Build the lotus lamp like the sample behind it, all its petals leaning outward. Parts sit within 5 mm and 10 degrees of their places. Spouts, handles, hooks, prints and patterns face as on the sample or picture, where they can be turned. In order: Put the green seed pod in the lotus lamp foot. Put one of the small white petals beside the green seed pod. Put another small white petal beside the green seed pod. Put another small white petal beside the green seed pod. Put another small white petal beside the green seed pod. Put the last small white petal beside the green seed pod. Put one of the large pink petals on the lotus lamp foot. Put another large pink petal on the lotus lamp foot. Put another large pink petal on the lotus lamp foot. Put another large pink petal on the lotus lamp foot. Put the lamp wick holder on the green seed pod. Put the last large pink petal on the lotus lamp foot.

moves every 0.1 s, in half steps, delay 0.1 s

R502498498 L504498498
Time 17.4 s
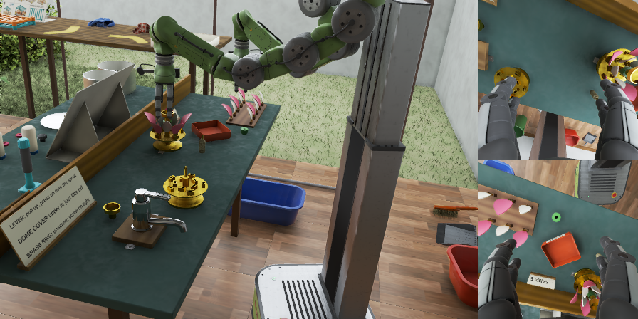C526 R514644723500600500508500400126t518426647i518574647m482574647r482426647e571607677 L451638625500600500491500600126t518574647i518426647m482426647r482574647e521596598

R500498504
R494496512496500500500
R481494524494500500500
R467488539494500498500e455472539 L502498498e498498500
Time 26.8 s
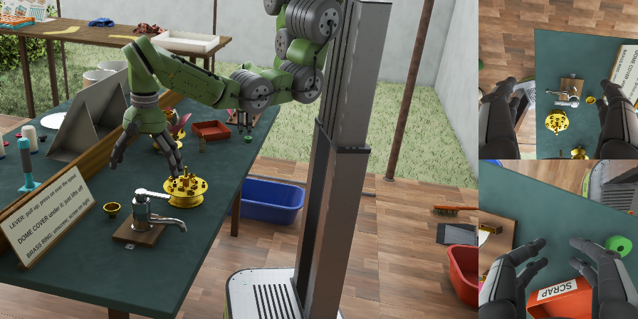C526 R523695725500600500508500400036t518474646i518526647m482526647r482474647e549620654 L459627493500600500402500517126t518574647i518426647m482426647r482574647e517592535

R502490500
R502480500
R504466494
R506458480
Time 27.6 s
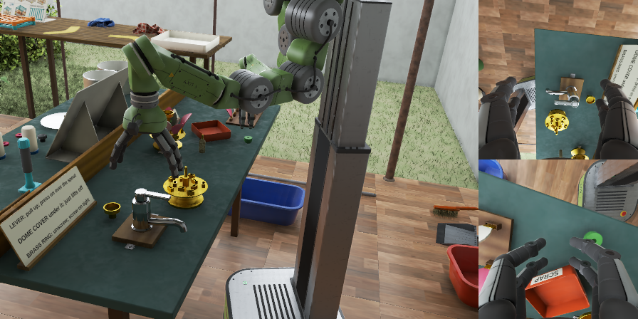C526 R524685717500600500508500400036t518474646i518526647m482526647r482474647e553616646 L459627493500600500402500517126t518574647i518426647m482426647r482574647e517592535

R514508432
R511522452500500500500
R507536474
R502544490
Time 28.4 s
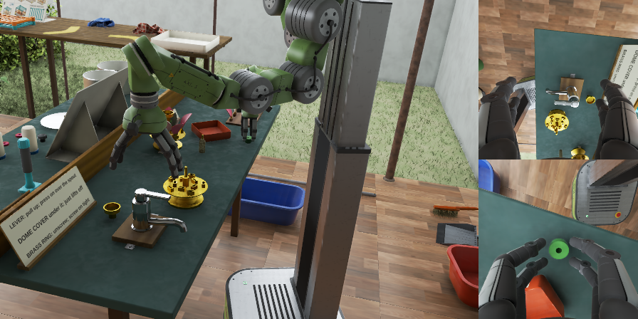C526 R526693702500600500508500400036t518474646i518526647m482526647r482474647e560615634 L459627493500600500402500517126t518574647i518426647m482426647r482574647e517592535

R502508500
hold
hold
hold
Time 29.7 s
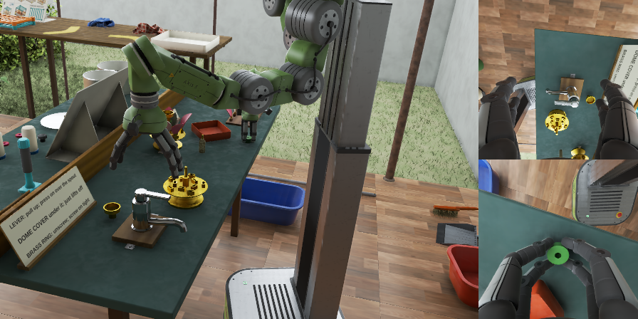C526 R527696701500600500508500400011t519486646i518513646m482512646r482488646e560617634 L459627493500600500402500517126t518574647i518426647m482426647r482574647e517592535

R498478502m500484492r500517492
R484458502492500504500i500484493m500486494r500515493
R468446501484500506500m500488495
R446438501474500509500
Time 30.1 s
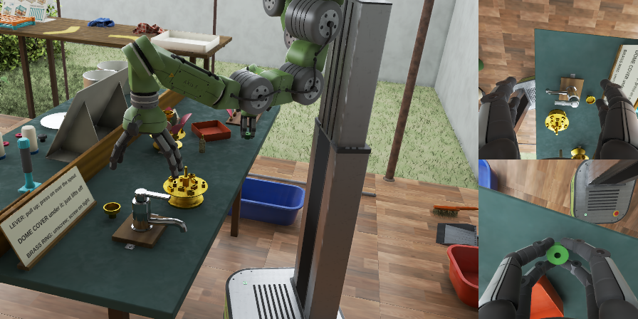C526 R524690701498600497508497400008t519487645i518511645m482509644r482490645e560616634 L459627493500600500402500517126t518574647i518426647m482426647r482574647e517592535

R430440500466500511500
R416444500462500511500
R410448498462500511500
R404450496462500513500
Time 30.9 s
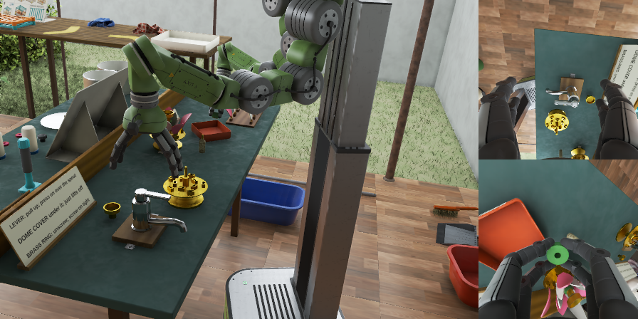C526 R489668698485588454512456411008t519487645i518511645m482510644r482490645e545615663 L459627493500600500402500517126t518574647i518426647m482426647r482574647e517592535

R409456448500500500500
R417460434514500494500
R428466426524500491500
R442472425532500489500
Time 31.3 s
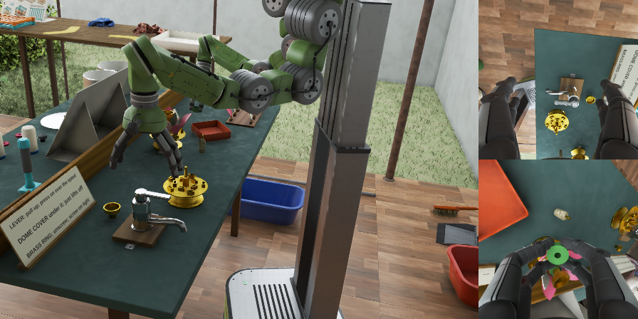C526 R471660687488590458511459410008t519487645i518511645m482510644r482490645e539616668 L459627493500600500402500517126t518574647i518426647m482426647r482574647e517592535

R452478427534500487500
R462482429536498487500
R468484429536498487500
R474488425534500489500
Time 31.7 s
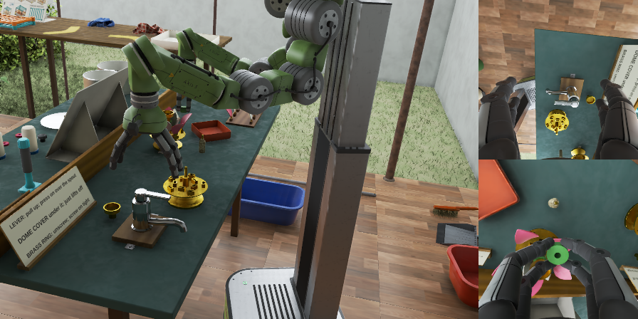C526 R461656673498598481509482402008t519487645i518511645m482510644r482490645e535615665 L459627493500600500402500517126t518574647i518426647m482426647r482574647e517592535

R478490421534500489500
R482490412534498487500
R486490400534498489500
R494494390530498491500
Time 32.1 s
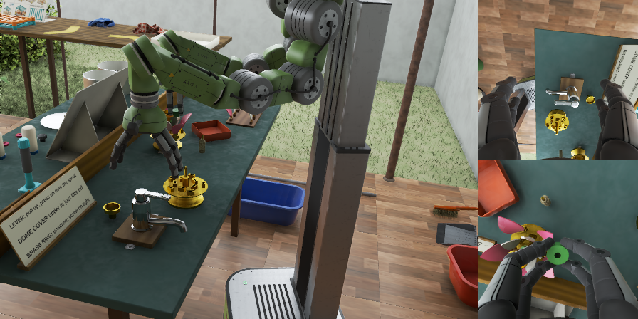C526 R456654657508599507509506401008t519487645i518511645m482510644r482490645e527611661 L459627493500600500402500517126t518574647i518426647m482426647r482574647e517592535

R505496386522500492500i501484492m501488495r501514494
R513498386514500496500
R521500388506500500500
R528502391500500502500
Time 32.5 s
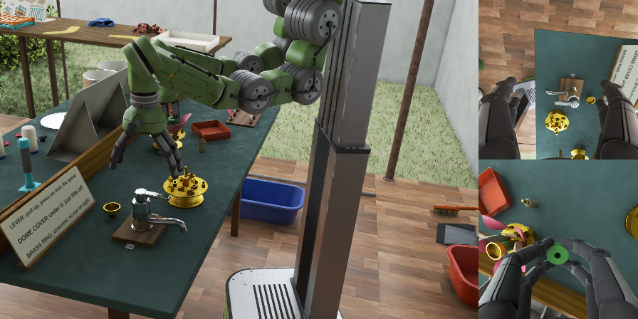C526 R456654633513597522510521403008t519487645i518511645m482510644r482490645e519606651 L458627493500600500402500517126t518574647i518426647m482426647r482574647e517592535

R532504393494500504500
R536504395490500506500
R538506397486500506500
R540508397482500508500 L502498502
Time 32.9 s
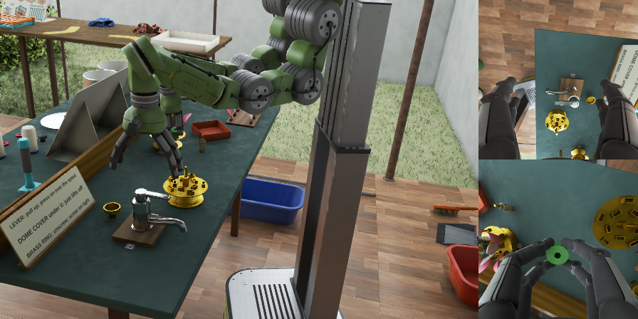C526 R462655611510598520509519402008t519487645i518511645m482510644r482490645e518607643 L459627493500600500402500517126t518574647i518426647m482426647r482574647e517592535

R540510397480500508500
R538512403480500510500
R534514413482500510500t499511495i501484492m501488495r501514494
R530516429482500508500i501484492m501488495r501514494
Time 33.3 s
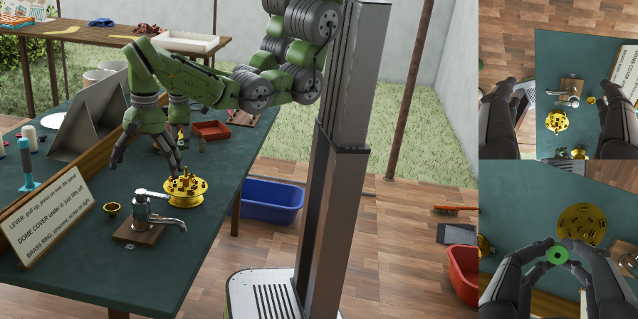C526 R469657589504600508508508401008t519487645i518511645m482510645r482490645e520615637 L459627493500600500402500517126t518574647i518426647m482426647r482574647e517592535

R523518447486500506500i501484492m501488495r501514494
R515520470490498504500i501484492m501488495r501514494
R506518488i501484492m501488495r501514494
R502516498i501484492m501488495r501514494
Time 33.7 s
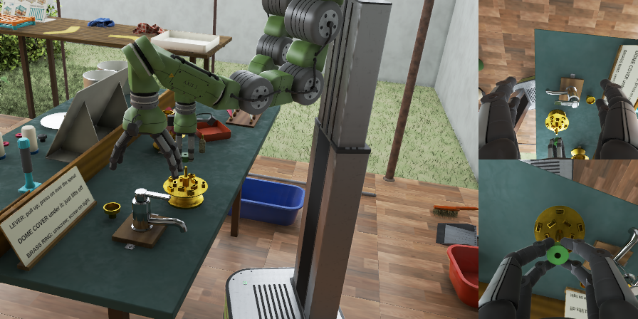C526 R473662579500600501509501400008t519487645i518511645m482510645r482490645e522620634 L459627493500600500402500517126t518574647i518426647m482426647r482574647e517592535

R502512502i501484492m501488495r501514494
R502506504i501484492m501488495r501514494
Ri501484492m501488495r501514494
Ri501484492m502488495r502514494
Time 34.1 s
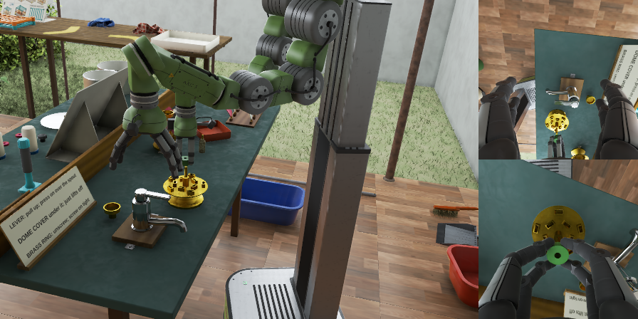C526 R472664578500600500509500400008t519487645i518511645m482510645r482490645e522622634 L459627493500600500402500517126t518574647i518426647m482426647r482574647e517592535

Ri502484492m502488495r502514494
R502500502i502484492m502488495r502514494
R504502500500502500500i502484492m502488495r502514494
R506504500502502498500i502484492m502488495r502514494
R506504502i502484492m502488495r502514494
R502504502i502484492m502488494r502514493
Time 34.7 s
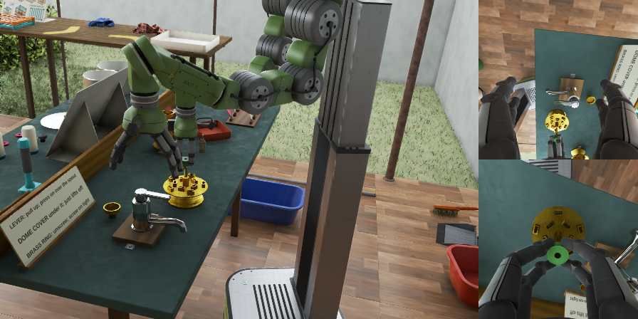C526 R473665578500600501508501400008t519487645i518511645m482510645r482490645e522622634 L459627493500600500402500517126t518574647i518426647m482426647r482574647e517592535

R502506502i502484492m502488494r502514493
R502508502i502484492m502488495r502514494
R502510502i502484492m502488495r502513494
R502510502i502484492m502488495r502513494
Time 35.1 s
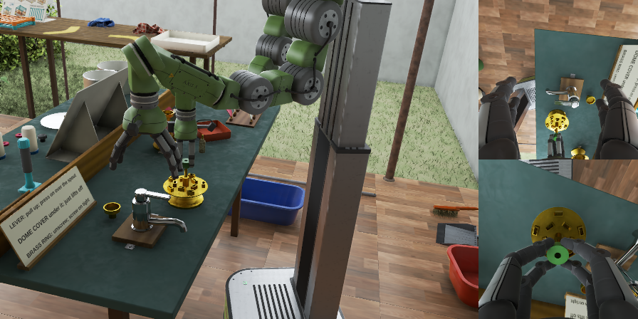C526 R473666578501600501508501400008t519487645i518511645m482510644r482490645e522622634 L459627493500600500402500517126t518574647i518426647m482426647r482574647e517592535

R502510502i502484492m502488495r502513494
R502510502i502484492m502488495r502513494
R502512502i502484492m502488495r502514494
R502512504i502484492m502488495r502514494
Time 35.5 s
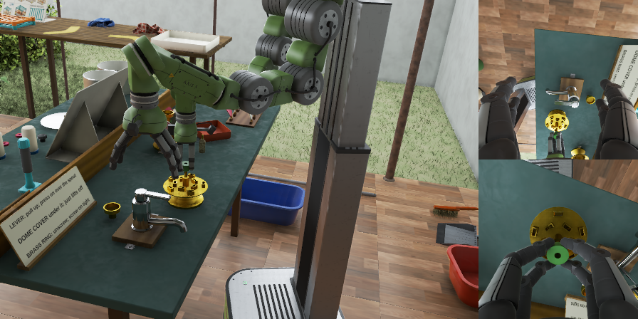C526 R473669578501600501508501400008t519487645i518511645m482510645r482490645e523623634 L459627493500600500402500517126t518574647i518426647m482426647r482574647e517592535

R502510502i502484492m502488495r502513494
R502510502i502484492m502488495r502514494
R502510502i502484492m502488495r502514494
R502510502i502484492m502488495r502514493
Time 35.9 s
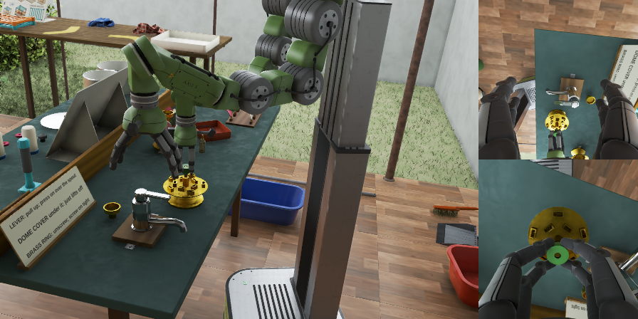C526 R473671578501600501508501400008t519487645i518511645m482510645r482490645e523623634 L459627493500600500402500517126t518574647i518426647m482426647r482574647e517592535

R502508502i502484492m502488495r502514493
R502510502i502484492m502488495r502514493
R502510502i502484492m502488495r502513494
R502510502i502484492m502488495r502513494
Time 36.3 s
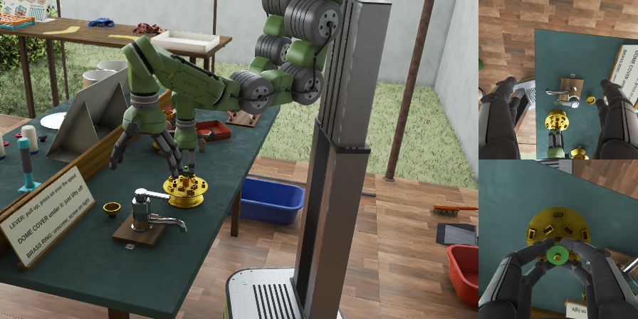C526 R473674578501600501508501400008t519487645i518511645m482510645r482490645e523624635 L459627493500600500402500517126t518574647i518426647m482426647r482574647e517592535

Rt499511495i502484492m502488495r502513494
Ri502484492m502488495r502513494
Ri502484492m502488495r502514494
Ri502484492m502488495r502513494
Rt499508497i502487495m502491497r502510496
Rt500503499i501496499m501497499r501504499
Rt500499500i500501500m500501500r500499500
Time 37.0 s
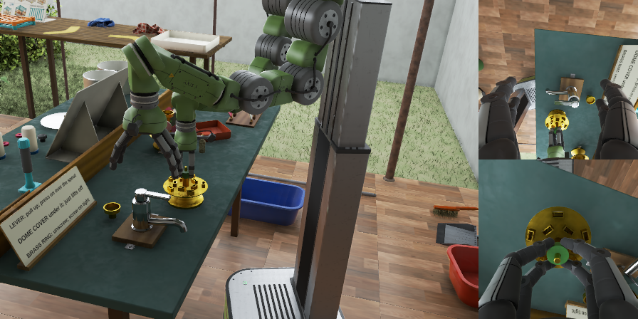C526 R473675578501600501508501400008t519487645i518511645m482510645r482490645e523624635 L459627493500600500402500517126t518574647i518426647m482426647r482574647e517592535

Rt500499500m500501500r500499500
R502502504t500498500i500501500m500502500r500498500
Rt500498500i500502500m500502500r500498500
Rt500494500i500506500m500507500r500493500
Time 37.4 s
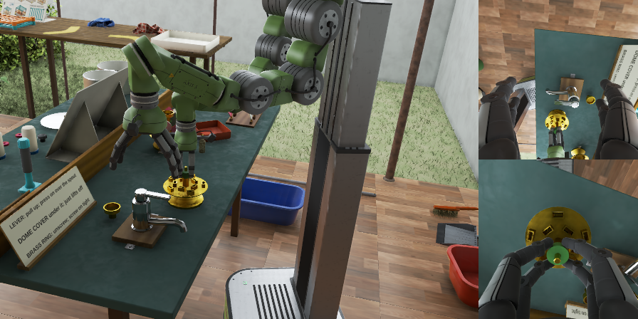C526 R473675578501600501508501400013t519485646i518514645m482512645r482487645e523624635 L459627493500600500402500517126t518574647i518426647m482426647r482574647e517592535

Rt500491500i500511500m500512500r500488500
Rt499493501i500510501m500510501r500490501
Ri500506501
hold
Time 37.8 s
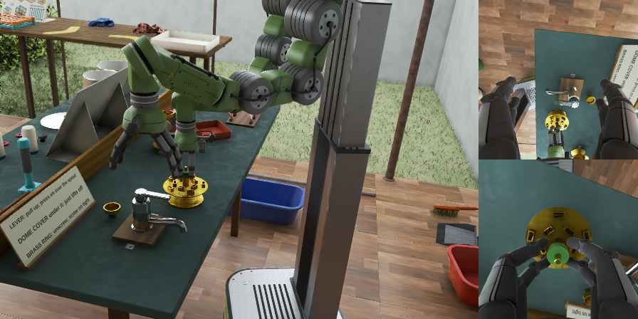C526 R473675578501600501508501400030t519477646i518523646m482522646r482477646e523624635 L459627493500600500402500517126t518574647i518426647m482426647r482574647e517592535

Rt500499500
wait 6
R502486502t500504500i500496500m500496500r500504500
R502474504
R500464506t500504500i500496500m500496500r500505500
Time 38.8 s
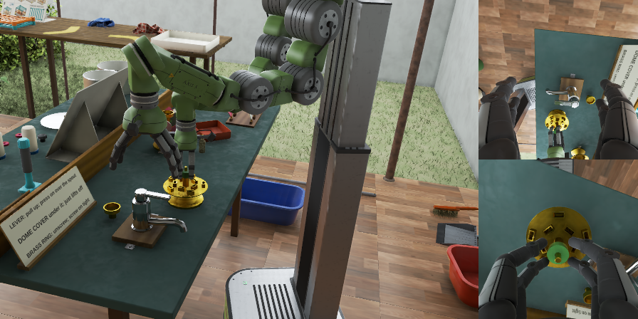C526 R473673578501600501508501400030t518477646i518523646m482523646r482477646e523624635 L459627493500600500402500517126t518574647i518426647m482426647r482574647e517592535

R498464516500502500500t500504500i500496500m500496500r500504500
R493466538500508498500t500504500i500496500m500496500r500504500
R487472566500514494500t500502499i500497499r500503499
R478476592500520492500t500506498i500491497m500491497r500510497
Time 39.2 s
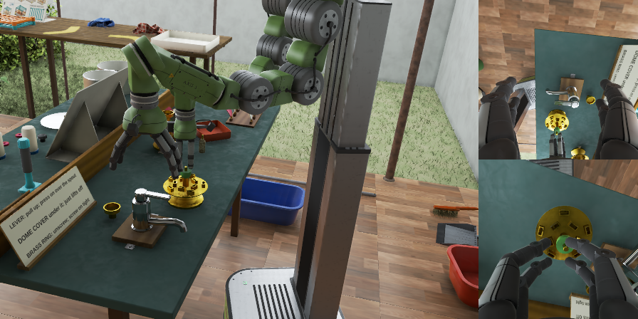C526 R472667583501600501504501400020t518482646i518518646m482518646r482482646e523623636 L459627493500600500402500517126t518574647i518426647m482426647r482574647e517592535

R474482607500524492500t500501500i500499500m500499500r500501500
R471488615502526492500t500504499i500493498m500493498r500506498
R473492617502526490500t500498502i500503502m500503502r500496502
R473494619502528490500t500502500i500497500m500497500r500503500
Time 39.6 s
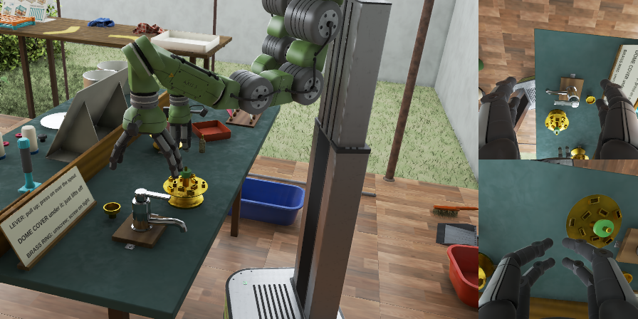C526 R467663605507600500488501401011t518486645i518513645m482512645r482487645e524623645 L459627493500600500402500517126t518574647i518426647m482426647r482574647e517592535

R473496619504528492500t500498501i500504502m500504502r500496502
R477496620504528492500m500503501
R481496620504528492500
R487496622504528492500
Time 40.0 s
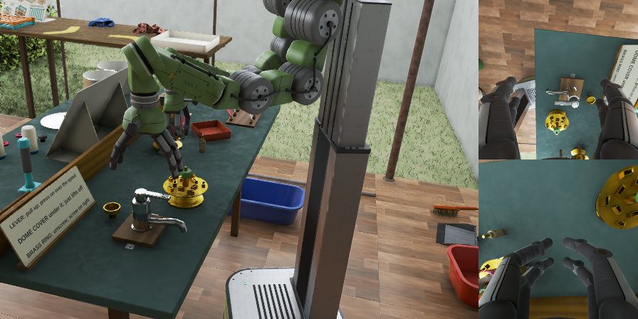C526 R463662629513599498469503405016t518484646i518516646m482515647r482484647e525620653 L459627493500600500402500517126t518574647i518426647m482426647r482574647e517592535

R493496622506528492500
R499496622506530492500
R505498622506530492500
R511498622506532492500
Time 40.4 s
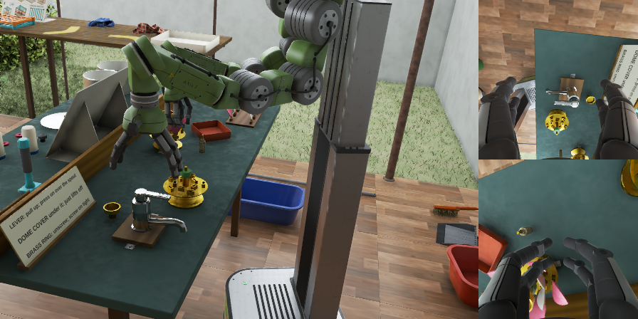C526 R462661653519598497450507414017t518484646i518516647m482516647r482484647e526615659 L459627493500600500402500517126t518574647i518426647m482426647r482574647e517592535

R517498620506532492500
R525498619506532492500
R529496617508532492500
R535498617508532492500
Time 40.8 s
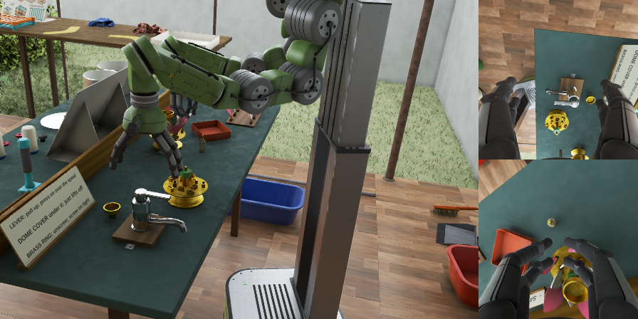C526 R466661677523597496433513427017t518484646i518516647m482516647r482484647e527611665 L459627493500600500402500517126t518574647i518426647m482426647r482574647e517592535

R539498615508532494500
R543498613508532494500
R545498613508532494500
R548498611510530494500
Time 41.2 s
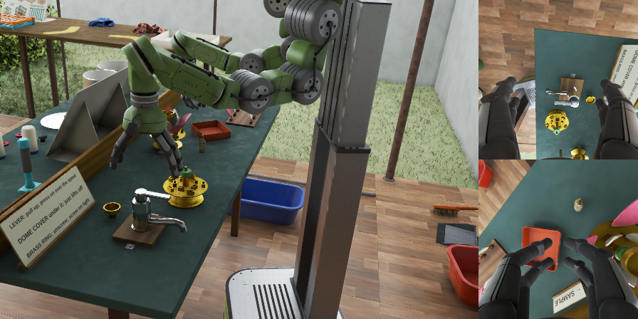C526 R475661700526596494419519445017t518484646i518516647m482516647r482484647e527609670 L459627493500600500402500517126t518574647i518426647m482426647r482574647e517592535

R552500611510528494500
R554500609508528494500
R556500609508528496500
R556500607510528496500
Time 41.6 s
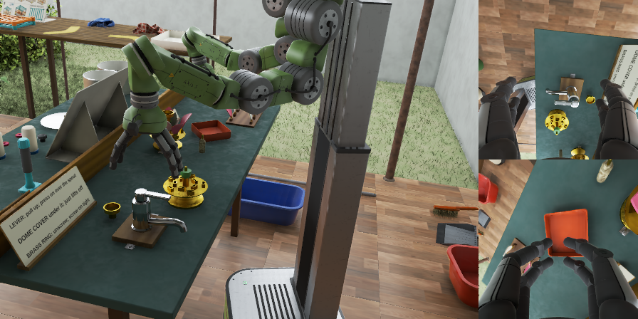C526 R485661722529596493410524464017t518484646i518516647m482516647r482484647e527608677 L459627493500600500402500517126t518574647i518426647m482426647r482574647e517592535

R558500605510526494500
R560500605508526494500
R562500605508526496500
R564502603510524496500
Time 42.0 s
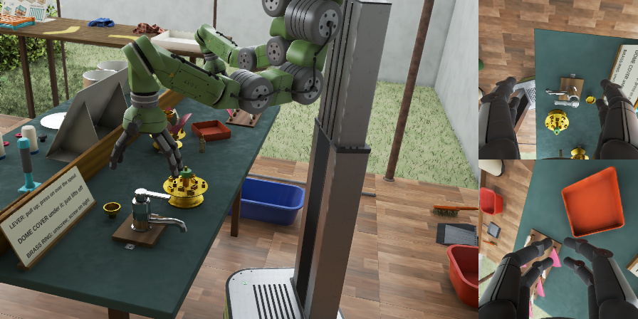C526 R498661743530595491406529483017t518484646i518516647m482516647r482484647e526609686 L459627493500600500402500517126t518574647i518426647m482426647r482574647e517592535

R564502601510524496500
R564502601510524496500
R566504602510526494500
R566508600510524494500
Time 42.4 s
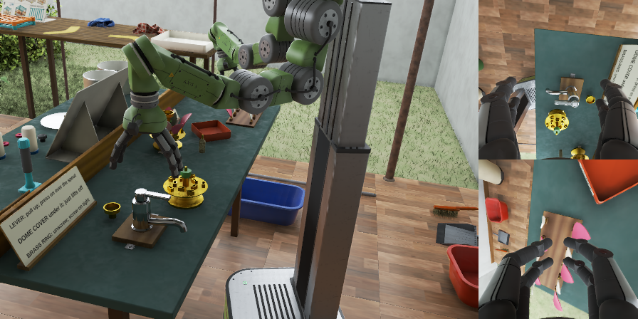C526 R511662764531595491405532502017t518484646i518516647m482516647r482484647e526609699 L459627493500600500402500517126t518574647i518426647m482426647r482574647e517592535

R566512596510522496500
R560516583510520498500
R553522565508516498500
R539526539506510498500
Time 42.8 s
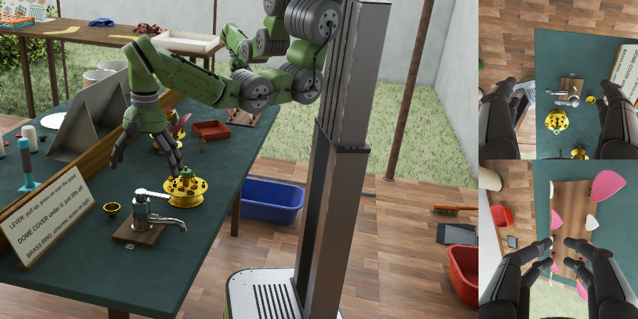C526 R524665782533594490408534519017t518484646i518516647m482516647r482484647e528607713 L459627493500600500402500517126t518574647i518426647m482426647r482574647e517592535

R528526519
R518522504504502500500
R510514500
R504506498
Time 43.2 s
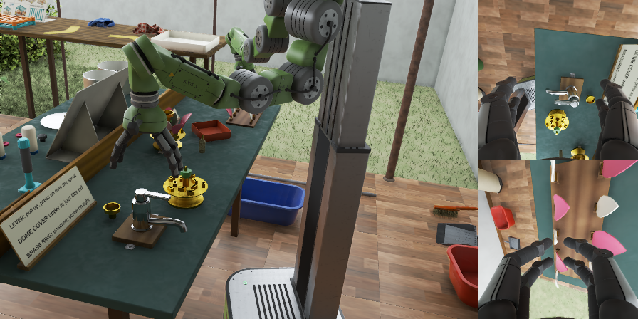C526 R530670785533594491409535523017t518484646i518516647m482516647r482484647e530607717 L459627493500600500402500517126t518574647i518426647m482426647r482574647e517592535

hold
hold
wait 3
R502498496
hold
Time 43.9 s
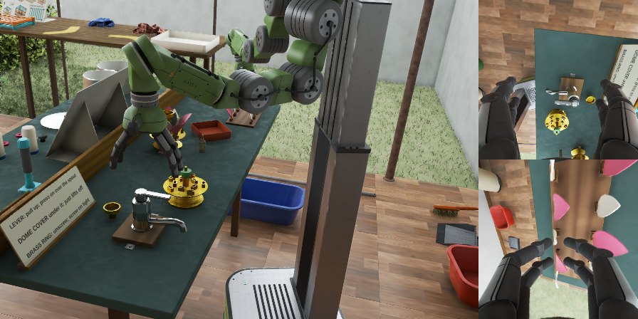C526 R530670785533594492409534523017t518484646i518516647m482516647r482484647e530608717 L459627493500600500402500517126t518574647i518426647m482426647r482574647e517592535

hold
hold
R508508496
R514522494
R524540491
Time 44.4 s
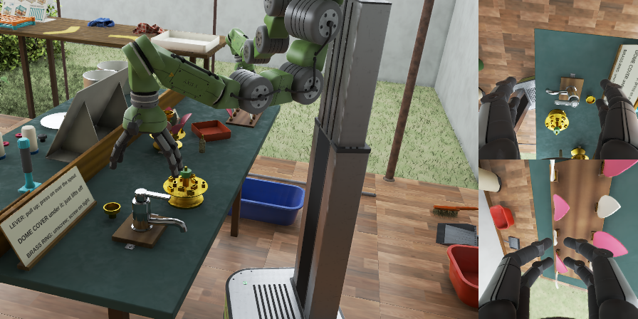C526 R530671785533594492409534523017t518484646i518516647m482516647r482484647e531608716 L459627493500600500402500517126t518574647i518426647m482426647r482574647e517592535

R530552491
R530552491
R524540495
R516526496
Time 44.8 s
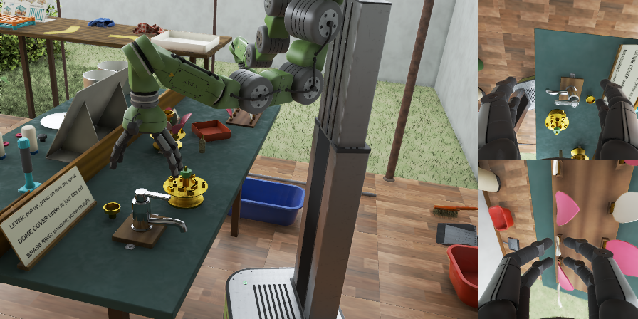C526 R535681783533594491409535523017t518484646i518516647m482516647r482484647e533612715 L459627493500600500402500517126t518574647i518426647m482426647r482574647e517592535

R510516498
R506506498
hold
R502498498
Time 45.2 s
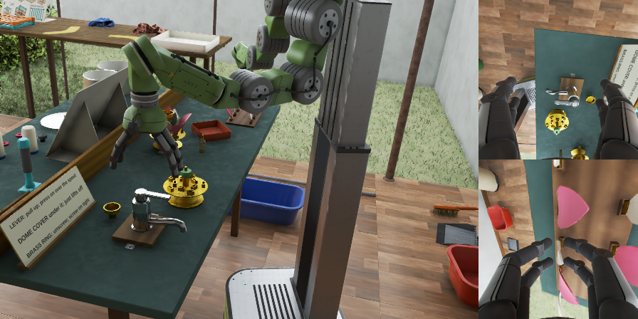C526 R537685783533594491409535523017t518484646i518516647m482516647r482484647e534613714 L459627493500600500402500517126t518574647i518426647m482426647r482574647e517592535

hold
Rt500502500i500497500m500497500r500503500
R502500498t500504500i500495500m500495500r500505500
R504500496500502500500t500505500i500495500m500495500r500505500
Rt500504500i500495500m500495500r500506500
